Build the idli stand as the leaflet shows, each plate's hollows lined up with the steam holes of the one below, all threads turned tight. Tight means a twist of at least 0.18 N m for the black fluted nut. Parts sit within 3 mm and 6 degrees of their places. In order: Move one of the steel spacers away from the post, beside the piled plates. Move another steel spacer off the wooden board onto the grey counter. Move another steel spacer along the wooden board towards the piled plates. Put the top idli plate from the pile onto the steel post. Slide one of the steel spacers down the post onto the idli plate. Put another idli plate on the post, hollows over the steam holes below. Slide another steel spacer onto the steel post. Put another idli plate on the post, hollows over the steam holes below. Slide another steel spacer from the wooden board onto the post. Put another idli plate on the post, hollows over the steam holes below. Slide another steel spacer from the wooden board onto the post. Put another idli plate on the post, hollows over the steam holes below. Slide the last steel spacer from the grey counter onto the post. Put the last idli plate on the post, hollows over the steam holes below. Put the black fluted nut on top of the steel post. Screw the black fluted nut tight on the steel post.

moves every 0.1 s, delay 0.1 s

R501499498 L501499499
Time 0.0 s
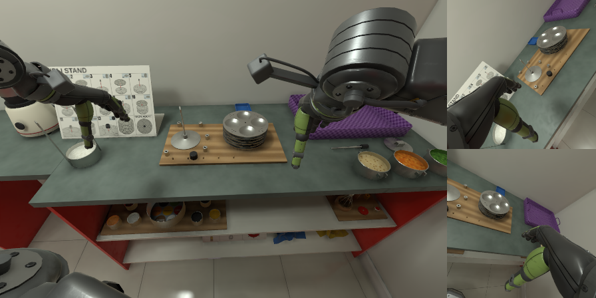C544 R543564320500600500533500594096t515488623i521606624m504606625r487607622l472604602e607531272 L432571340500600499467499406096t515512623i521394624m504394625r487393622l472396602e380532256

Rm500498500
Ri498500500m500481499r500489501l500498501
Ri496500500m500456485r500458494l502476507
Ri495500500m502446462r502437467l506446496
Rm502460457r503451448l507440468
Ri498500500m502484470l505463455
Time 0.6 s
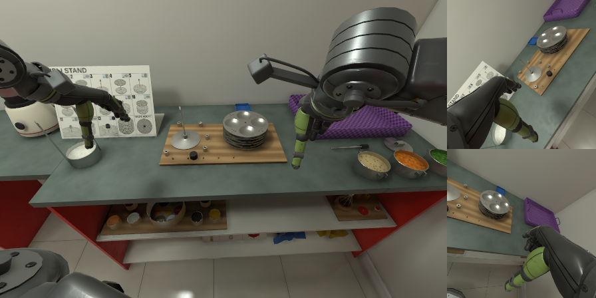C544 R543564320500600500533500594080t515488623i517606624m504560608r488561612l474575609e607531272 L432572340500600499467499406096t515512623i521394624m504394625r487393622l472396602e380532256

Rl501490466
Rm500499494l500500486
Rm500500496r500501495l500501494
Rm500500497 B501499503
B504496511
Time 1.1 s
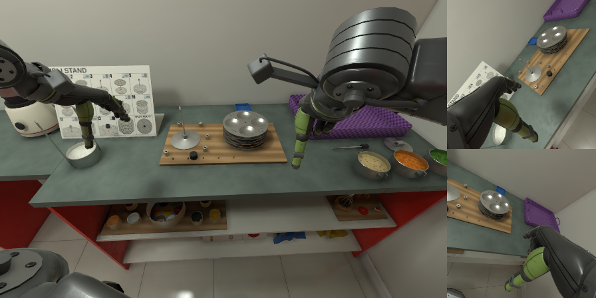C544 R543564320500600500533500594072t515488623i515606624m506544575r490540568l478539561e607531272 L432572340500600499467499406096t515512623i521394624m504394625r487393622l472396602e380532256

R501499499r500500499 L501498498 B509492522
B514488534
B519485544
B523482553
B526479561
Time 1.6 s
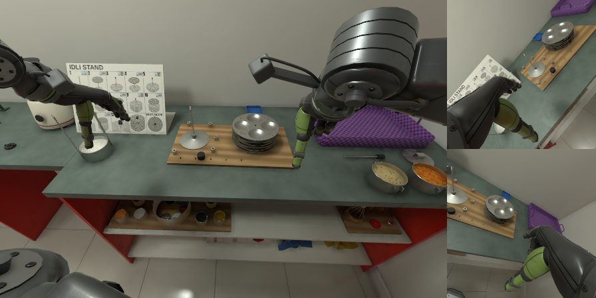C544 R543563320500600500533500594072t515488623i515606624m506544575r490540566l479539560e608531272 L432571340500600499466500406096t515512623i521394624m504394625r487393622l472396602e380532256

B528477568
B530476573
B532476576
B534475578
B534474579
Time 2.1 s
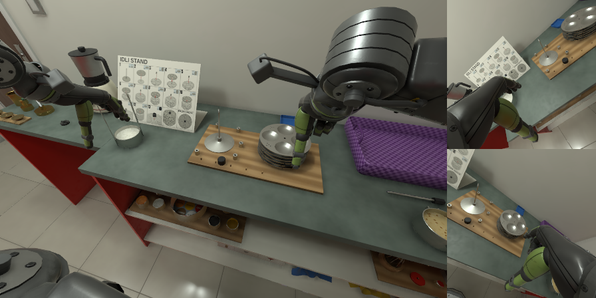C544 R543564321500600500533500594072t515488623i515606624m506544575r490540566l479539560e607531277 L432571340500600499467500406096t515512623i521394624m504394625r487393622l472396602e381532254

B533475577
B531476574
B529477569
B526479563
B523482555
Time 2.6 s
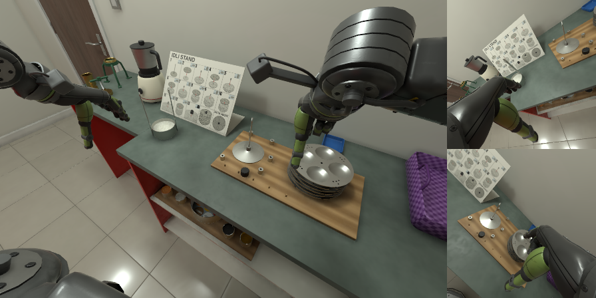C544 R543564321500600500533500594072t515488623i515606624m506544575r490540566l479539560e606531275 L432571340500600499467499406096t515512623i521394624m504394625r487393622l472396602e380532253

B520484547
B515487537
B510491526
B506495515
hold
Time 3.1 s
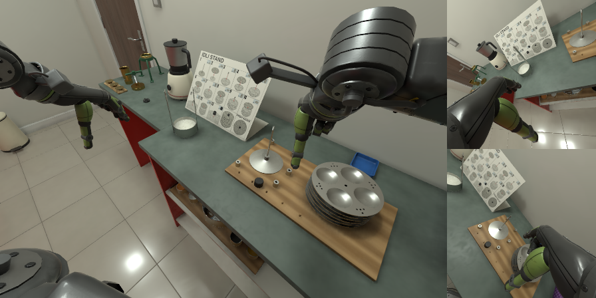C544 R542564320500600500533500594072t515488623i515606624m506544575r490540566l479539560e606531272 L432571340500600499467499406096t515512623i521394624m504394625r487393622l472396602e379531254

hold
hold
hold
hold
hold
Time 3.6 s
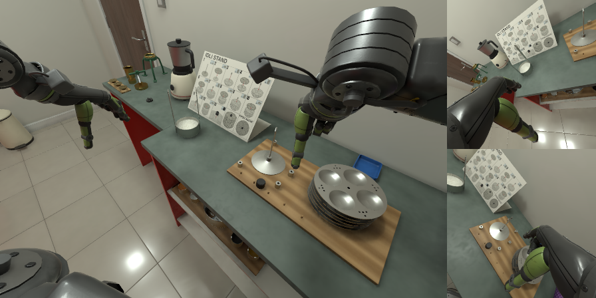C544 R543564320500600500533500594072t515488623i515606624m506544575r490540566l479539560e607531272 L432571340501600499467499406096t515512623i521394624m504394625r487393622l472396602e380532256

hold
hold
R492503494496500506500t500503501i500497501e500499500 L497498512507502502500t500497501i500503501m500504500r500504500l500502501
R483508489492501513500t500512501i500489501e501499499 L493497528514505504500t500489501i500512501m500512500r500512500l500509505
R474511484487502521500i500489501e501509502 L490496543521508506500t500488501m500512500r500512500l500508504
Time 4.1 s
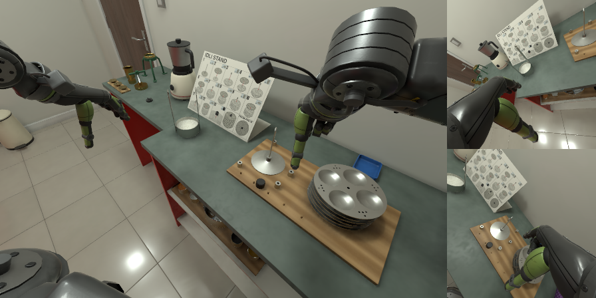C544 R541564320497600498533503594071t515488623i515605624m506544575r490540566l479539560e607531272 L431571342499600503465503406096t515511623i521395624m504395625r487394622l472396603e380532256

R466511480483503526500t500512500i500487500 L489494552527510509500t500488500i500511500m500512500r500512500l501507503
R464507477481505528500t500511500i500487500 L490493553529511512500t500489500i500511500m500512500r500512500l501511503
R464501476480506528500t500513500i500487500 L493492549529512514500t500488500i500512500m500512500r500512500l500513502
R466495476479507527500t500513500i500487500 L497492543528513516500t500487500i500511500m500512500r500512500l499511500
R468490477478508526500t500511500i500488500 L501492538528514518500t500489500i500511500m500512500r500512500
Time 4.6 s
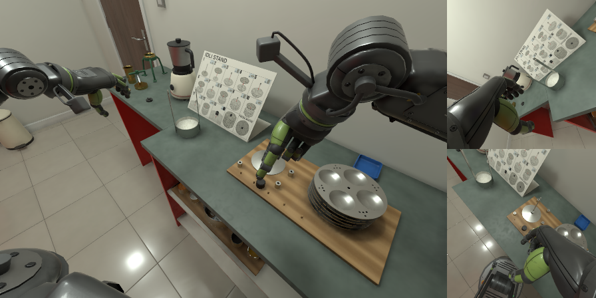C544 R520568307448579468527551582037t515510624i515581625m506544575r490540566l479539560e607543275 L425568373486584553442536427057t515490625i521418626m504417625r488417622l473418611e379540265

R471486478477508524500t500510500i500490500 L506494533527514519500t500491500i500505500m500505500r500505500
R473482481476508523500t500509500i500496500 L511495529525514519500t500498500i500506500m500505500r500505500l500504500
R476478484475509523500t500499500i500498500 L516496524523515519500t500497500
R479475486475509522500t501508498i501488497m500500498r500500498l500500498 L521498520523515520500m500502500
R482472488474509520500t500503499i500497499m500500499r500499500l501500500 L526500516523515521500t500491498i500505499m500503499
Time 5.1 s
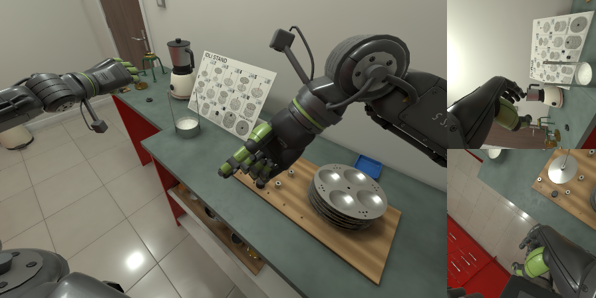C544 R505558297418535454509586550020t515522625i516571625m506544574r490540566l479539560e606552277 L429565390482548586416538461038t515481625i521427626m504427625r488427622l472425609e381548273

R485470491473509519500t501512498i501491498m500500498r500500498l500501498 L531501513522516521500t500499500i500500499m500501500
R488469495472509518500t499500500i499502501m500500501r500500501l500500501 L535503510521516522500i500499500
R491468498471508518500t500506499i500494499m500500499r500501498l500500499e497514501 L537505507520516522500
R493468500471507517500t499495502i499506502m500500502r500500501l500500501 L540505503520517521500m500499500
R496469503470507516500 L542506500520517521500
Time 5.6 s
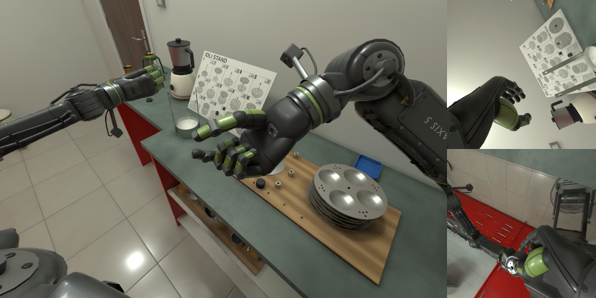C544 R496538294408477467478597496008t515530623i516562624m506544573r490541564l479539559e604562277 L449565398503502600400504503035t515478624i521428625m504429625r488428622l472425609e386560287

R499469507470507515500t500495501 L543510497519517522500
R501470510470506514500t500498500 L543510495519517522500
R503472513469505514500 L543511492518518522500
R505474516469504513500 L542513491518518522500
R507476518468504513500 L540514489518518522500
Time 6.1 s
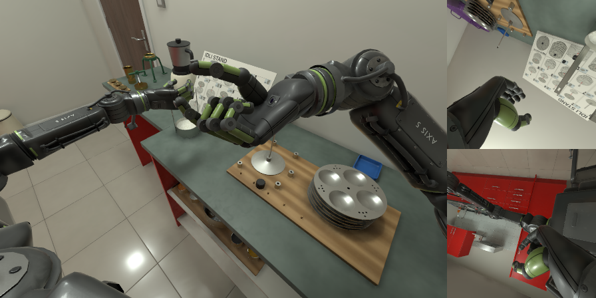C544 R496523300415447498454575453016t515525624i515568626m506544575r490540566l478539559e602568277 L471570397536478591411463526035t515478625i521428625m504428625r488428622l472425609e392564295

R508478520468504513500 L538515488517518522500
R509482523468503512500 L535516487517518523500
R510485525469502512500 L533518486517519523500
R512488526468502512500 L529519487516519523500
R513491528468502512500 L525518487516518522500
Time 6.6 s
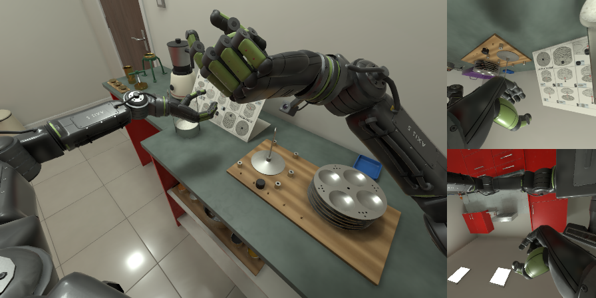C544 R501511316431441542438518423016t515525624i515568626m506544575r490540566l478539559e601574277 L494580389577477559452418532035t515478625i521428625m504428625r488428622l472425609e402565307

R514494530468502512500 L521518487516519522500
R514498530468502511500 L517518488515519523500
R515502531468502511500 L513517490515519523500
R516505531468503512500 L509515492515518523500
R516510531468503512500 L504511493512515518500
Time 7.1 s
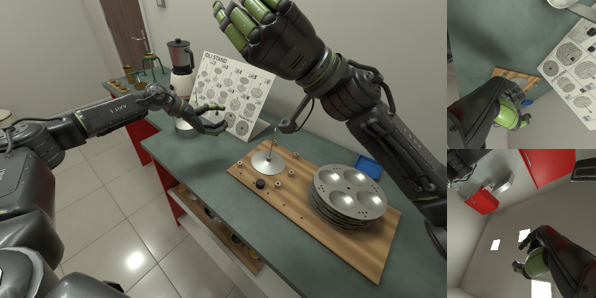C544 R507511333441462571438465430016t515525624i515568626m506544575r490540566l478539559e602574276 L504591383596500527495401516035t515478625i521428625m504428625r488428622l472425609e409563313

R517514531469504512500 L501506495508511513500
R518519532469505511500 L500502497504506507500
R520523532468506511500
R522527530468507511500
R524531529469508511500
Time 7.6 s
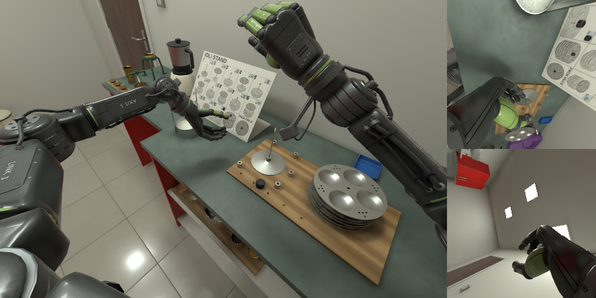C544 R517522352452501588447420471016t515525624i515568626m506544575r490540566l478539559e605573274 L504595380598518511517402502035t515478625i521428625m504428625r488428622l472425609e413560315

R527536527469510510500
R528539524469512509500
R531542520469513508500
R532545516470514508500
R534548511470515507500
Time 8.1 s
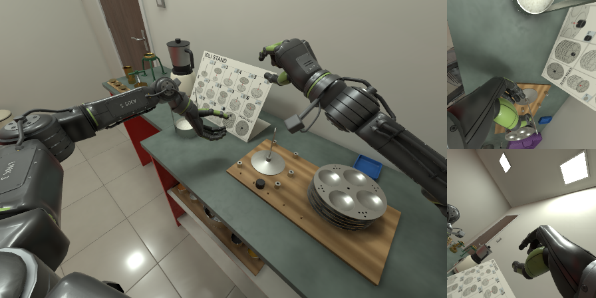C544 R533547368466549580465414538016t515525624i515568626m506544575r490540566l478539559e611568270 L504595380598517511517402502035t515478625i521428625m504428625r488428622l472425609e413560315

R534549506470515507500
R535550500470516506500
R534551494470516506500
R534550488470516505500
R533549482470516505500e505496496
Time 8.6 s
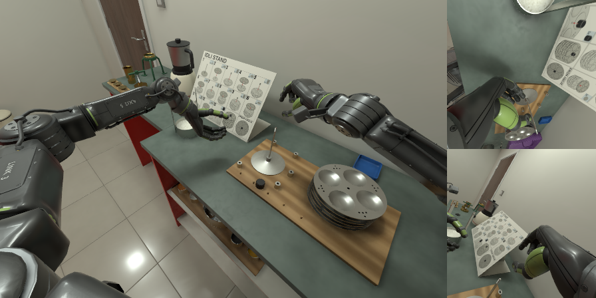C544 R552576369477584550493447585016t515525624i515568626m506544575r490540566l478539559e615567267 L504595380598517511517401502035t515478625i521428625m504428625r488428622l472425609e413560315

R532547476470516504500e505495496
R531542473471516504500e504498496
R525532475476514503500e503498497
R518523480483510501500
R509516489491505500500
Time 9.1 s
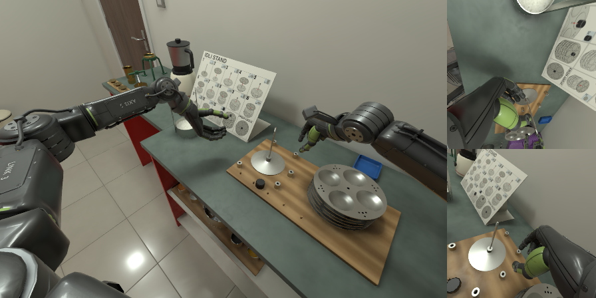C544 R566598356479597512519492598016t515525624i515568626m506544575r490540566l478539559e617566264 L504595380598517511517401502035t515478625i521428625m504428625r488428622l472425609e413560315

R500515496
R496519499
R495524500
R495525500
R495523500
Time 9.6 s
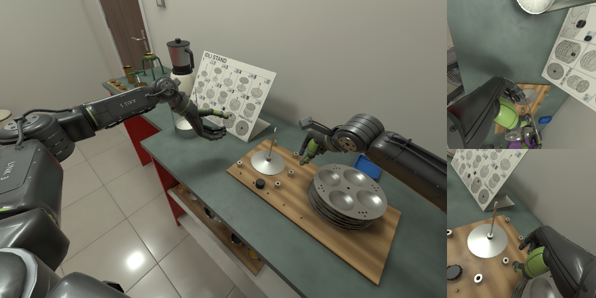C544 R567609354480598505524500597016t515525624i515568626m506544575r490540566l478539559e616570264 L504595380598517511517401502035t515478625i521428625m504428625r488428622l472425609e413560315

R496518500
R497513500
R499505499
R500501498
hold
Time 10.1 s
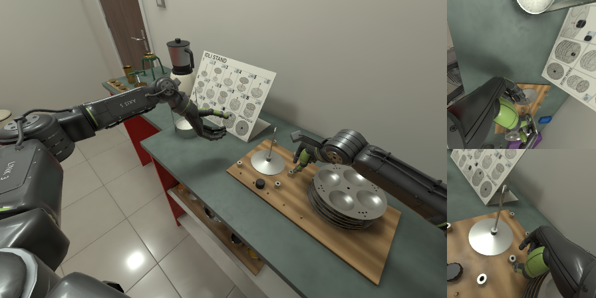C544 R565618354480598505524500597016t515525624i515568626m506544575r490540566l478539559e615575264 L504595380598517511517401502035t515478625i521428625m504428625r488428622l472425609e413560315

hold
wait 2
R501498499 L501498497
R501497498
hold
L501498498
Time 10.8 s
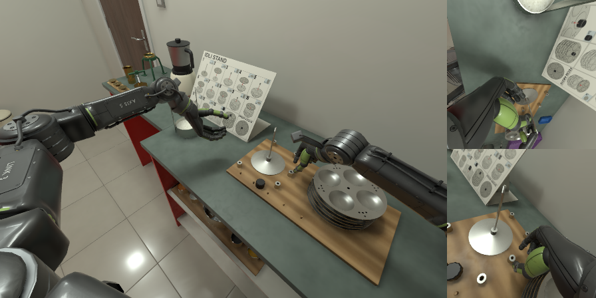C544 R566618354480598505524500597016t515525624i515568626m506544575r490540566l478539559e615575264 L504595380598517511517401502035t515478625i521428625m504428625r488428622l472425609e413560315

hold
hold
R499506499
R498513500
R497517500
R497517500e496505502
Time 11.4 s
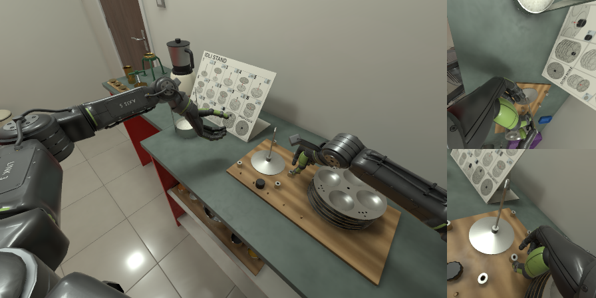C544 R565622354480598505523500597016t515525624i515568626m506544575r490540566l478539559e614576264 L504595380598517511517401502035t515478625i521428625m504428625r488428622l472425609e413560315

R497515499
R498511499
hold
R500501499500500500500
hold
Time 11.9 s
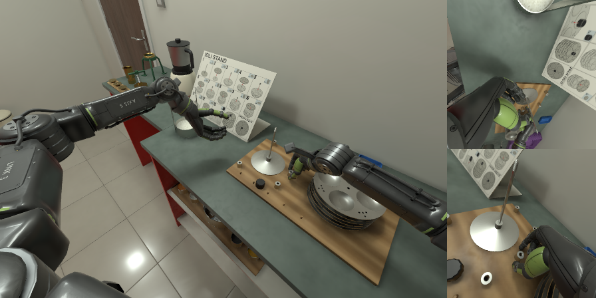C544 R564628355480598505524500597016t515525624i515568626m506544575r490540566l478539559e613579264 L504595380598517511517401502035t515478625i521428625m504428625r488428622l472425609e413560315

Rt500506500i500494500
hold
Rt500505500i500494500
Rt500504500i500494500
Rt500504500i500494500
Rt500501500i500497499
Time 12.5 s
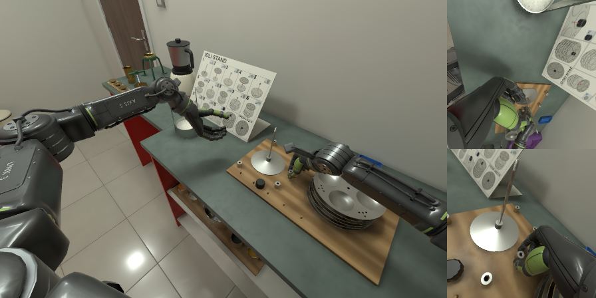C544 R564628355480598505524500597007t515531625i515561626m506544575r490540566l478539559e613579265 L504595380598517511517401502035t515478625i521428625m504428625r488428622l472425609e413560315

Rt500505498i501494497m500500499
Rt501510497i502490497m500500497r500500497l501500498
Rt501513496i502489496
Rm500500497r500500497l501501497
R501494498i501489496m500500497r500500497
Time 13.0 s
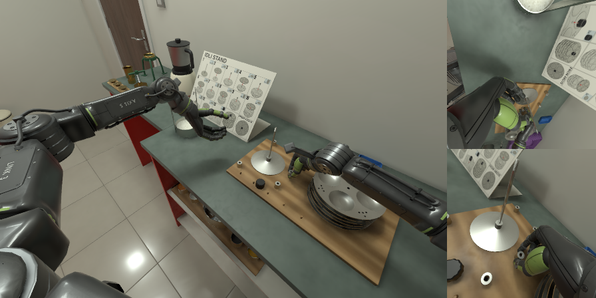C544 R564628355480598505524500597005t515531624i516559626m506544572r490540564l479539558e613579265 L504595380598517511517401502035t515478625i521428625m504428625r488428622l472425609e413560315

R501486498t502509498i501492498m500500497r500500497l500500498
R503478497t502505499i501495499m500500497r500500497l500500498
R508471493m500500497r500501498l500500498
R515466489t501506499m500500497l500501498
R521463484
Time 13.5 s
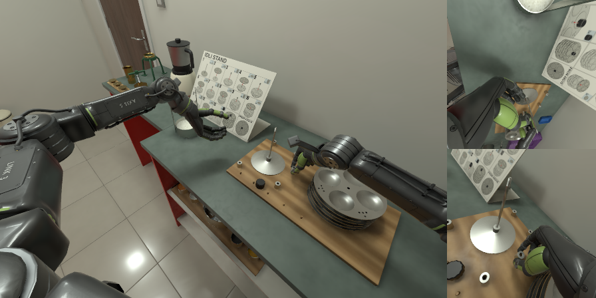C544 R566618353480598505524500597006t515531624i516560626m506544567r491541559l479540554e617574262 L504595380598517511517401502035t515478625i521428625m504428625r488428622l472425609e413560315

R527464480
R532468477e522483475
R535476474t501508498i501493498r499501500e522485471
R538485471t500506498i500494498r499501499e521490466
R541492470e519493463
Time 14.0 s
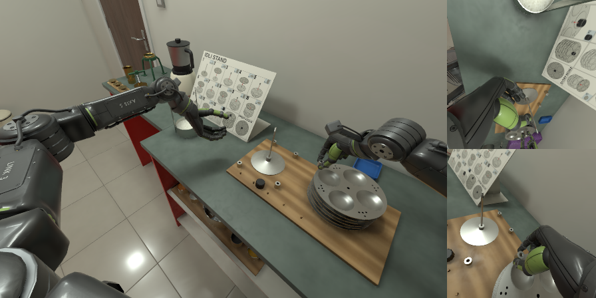C544 R580603343480598505524500597005t515531625i516560626m506544566r490541559l479541553e626567252 L504595380598517511517401502035t515478625i521428625m504428625r488428622l472425609e413560315

R542495470
R541496470m500500501r500500501l500500501
R541496470t501506499
R540501470
R539509471
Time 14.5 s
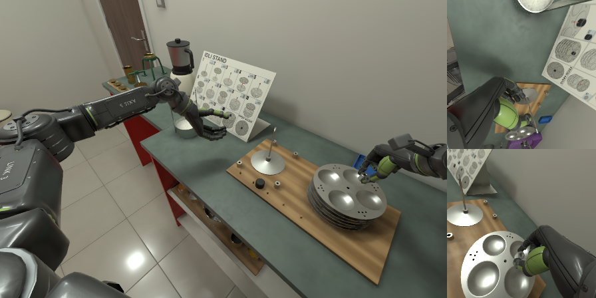C544 R605600326480598505524500597006t515531624i516559626m506544567r490542559l478541554e636563226 L504595380598517511517402502035t515478625i521428625m504428625r488428622l472425609e412560316

R536519473
R531528476
R525532481
R519530485
R512524490
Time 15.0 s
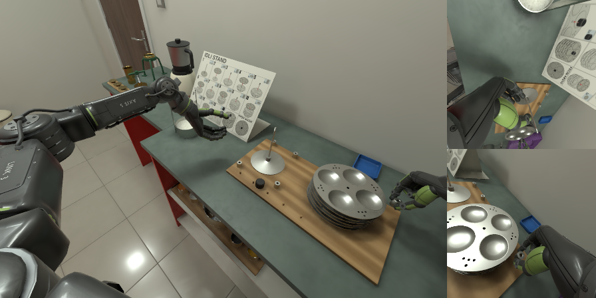C544 R621612315479598505523500597006t515531625i516559626m506544567r490542559l478541554e637564213 L504595380598517511517402502035t515478625i521428625m504428625r488428622l472425609e412560316

R505519495
R500514499
R499511499
R499510499
R499510499
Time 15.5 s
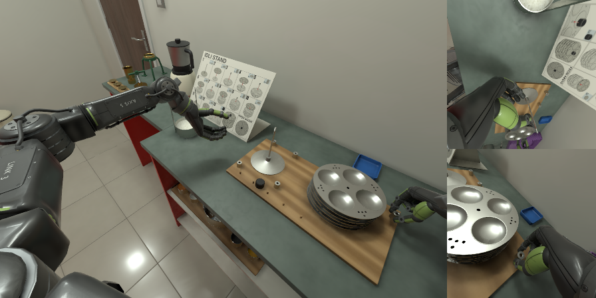C544 R624622312479598505523500597006t515531625i516559626m506544567r490542559l478541554e637565210 L504595380598517511517402502035t515478625i521428625m504428625r488428622l472425609e413560316

R499509500
R500509500
R500507499t501503499i501497499
Rt499500500i500499500
R499499499t500498500i500502500
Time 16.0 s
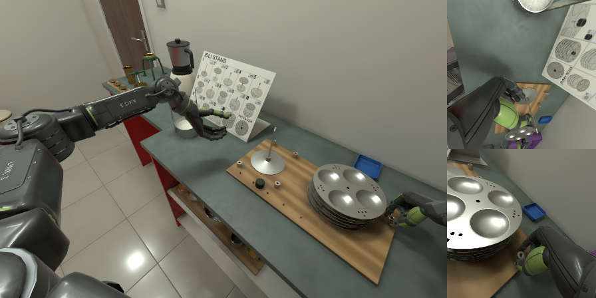C544 R624628312479598505523500597006t515531625i516560626m506544567r490542559l478541554e637567211 L504595380598517511517402502035t515478625i521428625m504428625r488428622l472425609e412560316

Rt500496500i499504500
Rt500492500i499509500m500500502r500499502l500500501
Rt500495500m500499503r500498503l501498503
Rt500498500m500498504r500498503l501499503
Rm500499504r500499503l501499503
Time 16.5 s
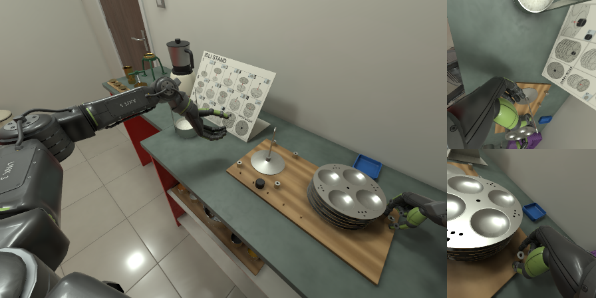C544 R624628312479598505523500597017t515524625i515569626m506543569r490540562l478540556e637567211 L504595380598517511517402502035t515478625i521428625m504428625r488428622l472425609e412560316

Rm500500502
Ri500499500m500501502r500500502l500500502
R500495499
R501489499m500501502r500501502l500500501
R503482498e501493499
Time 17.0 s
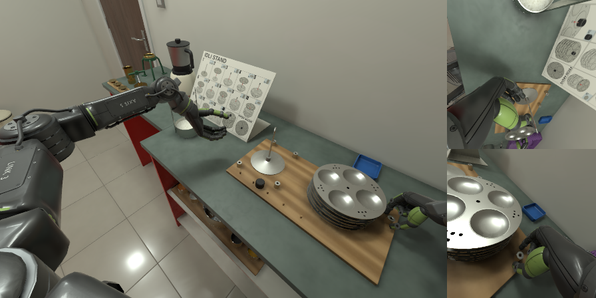C544 R624627312479598505523500597017t515524625i515569626m507543573r490540565l478539559e637567211 L504595380598517511517402502035t515478625i521428625m504428625r488428622l472425609e412560316

R504478498e501492498
R503479498e501493499
R502483498
R501489498
hold
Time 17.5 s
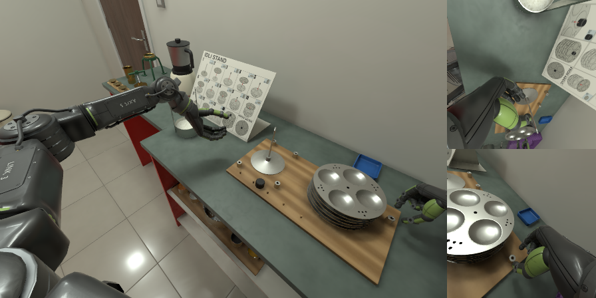C544 R626617312479598505523500597017t515524625i515569626m507544574r490541566l478539559e637563210 L504595380598517511517402502035t515478625i521428625m504428625r488428622l472425609e412560316

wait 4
R499499500
hold
R499499500
hold
R499499499
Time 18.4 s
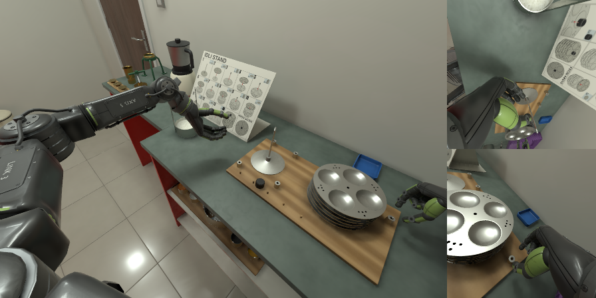C544 R626617312479598505523500597017t515524625i515569626m507544574r490541566l478539559e637563210 L504595380598517511517402502035t515478625i521428625m504428625r488428622l472425609e412560316

R498498499
R493493502500501500500
R487486506501502500500
R478479510501504501500
R471473512501505502500
R465469515501506502500
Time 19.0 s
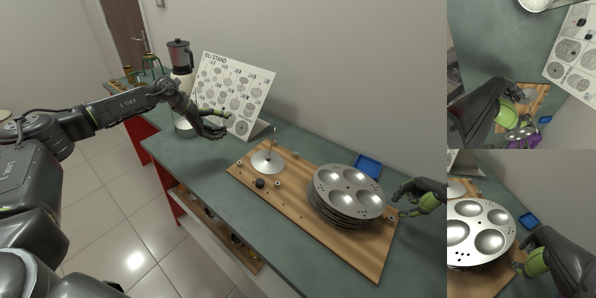C544 R621612315479598506527500596017t515524625i515569626m507544574r490541566l478539559e637563212 L504595380598517511517402502035t515478625i521428625m504428625r488428622l472425609e412560316

R462469517501506502500
R457474520501506502500
R454481521501507503500e494501540
R452488522502507503500e491503542
R451493522502506502500e488504544
